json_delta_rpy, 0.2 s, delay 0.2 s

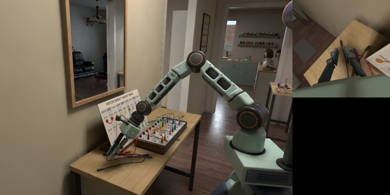R 666 -23 884, 53 31 -79, 52 -86 1, 24. Base. Camera 430 883 1450, 8 -96 -28, -100 -9 3

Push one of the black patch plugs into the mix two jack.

{"arm": {"position": {"x": 14.4, "y": 8.2, "z": -15.9}, "rotation": {"roll": 3.0, "pitch": -5.2, "yaw": -0.1}}}
